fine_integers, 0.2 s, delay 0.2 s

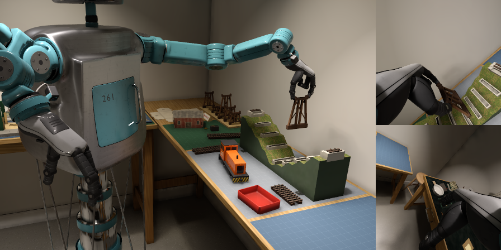R 372 -428 307, 0 0 -100, 100 0 0, 96, tips 15 -12 123, 21 106 124, 4 106 125. L 602 466 322, -1 0 -100, -66 -75 0, 37, tips 15 -11 124, 15 -81 125, 6 -45 63. Base. Camera 803 -801 608, -44 84 -32, 88 47 2
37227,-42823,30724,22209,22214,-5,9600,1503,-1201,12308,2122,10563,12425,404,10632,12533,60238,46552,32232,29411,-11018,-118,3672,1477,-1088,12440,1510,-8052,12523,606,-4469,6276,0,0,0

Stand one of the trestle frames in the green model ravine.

37177,-42855,30731,22209,22214,6,9600,1500,-1198,12309,2123,10560,12426,403,10630,12534,61048,46434,22445,29448,-11098,-101,2119,1606,-2526,12259,1629,-6752,12361,606,-4471,6267,-5,2,-1
